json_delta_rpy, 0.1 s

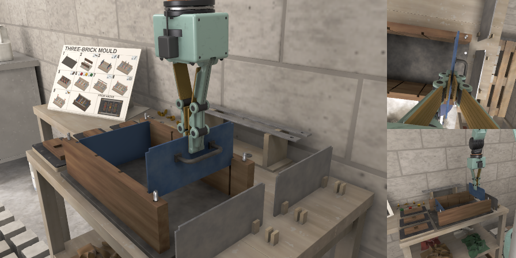R 620 -175 186, 0 -2 -100, -10 -99 2, 3. Base. Camera 164 -610 448, 68 65 -35, 69 -73 -2

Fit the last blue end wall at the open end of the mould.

{"arm": {"position": {"x": 0.1, "y": -0.3, "z": -12.1}, "grip": 0.00}}
